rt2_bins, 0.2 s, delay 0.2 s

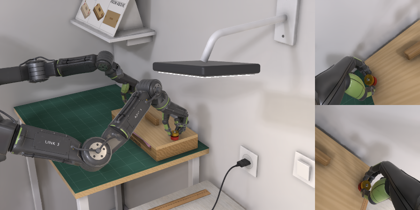R 673 -208 91, 0 2 -100, 100 1 0, 20, tips 15 30 124, 24 63 124, 6 65 125, -10 41 61, -21 40 56. L 673 125 88, -1 0 -100, -100 1 1, 32, tips 16 -24 124, 24 -70 126, 6 -71 125, -10 -40 63, -21 -39 57. Base. Camera -64 -1379 805, 46 79 -40, 86 -51 -3

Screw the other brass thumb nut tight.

0 129 129 127 127 129 54 243 127 123 131 128 130 129 128 131 130 128 129 127 128 129 127 128 128 127 128 127 85 215 129 122 126 127 131 127 128 132 127 128 128 127 128 128 127 128 128 128
